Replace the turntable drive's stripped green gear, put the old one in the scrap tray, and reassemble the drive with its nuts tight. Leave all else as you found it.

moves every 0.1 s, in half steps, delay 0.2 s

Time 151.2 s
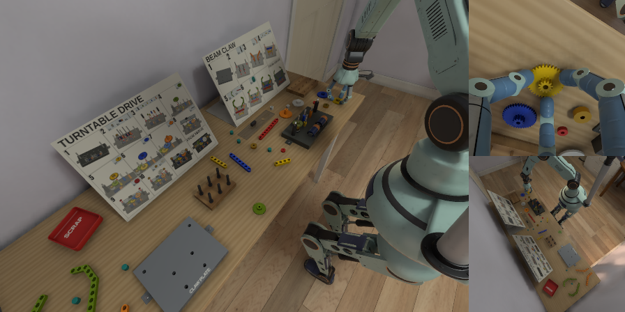C549 R610652462500600500431500427035t500474647i522513647m478513647e605520410

R500478500
R500466500500498500500
R498438500500492500500
R495414497500484500500
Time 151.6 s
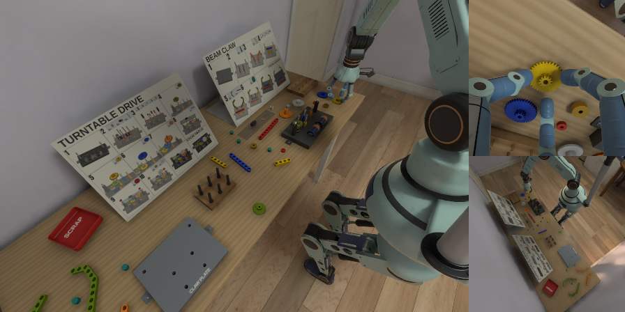C549 R610648462500600500432500426036t500474647i522513647m477513647e605517408

R482400484500480500500
R463408468498480500500
R438436449498480499500
R418470436500480498500
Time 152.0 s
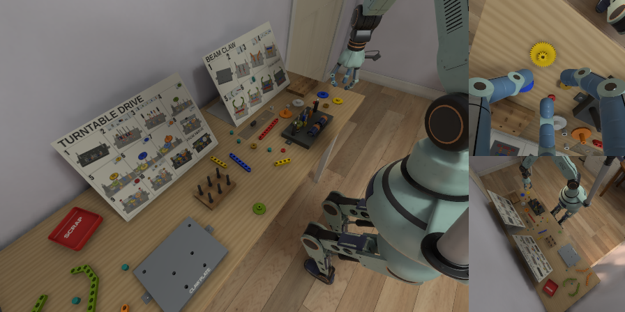C549 R605628458500600501443500418036t500474647i522513647m477513647e604505395

R411490429500478500500
R408498426498478500500
R410500425498480500500
R408500426499480502500
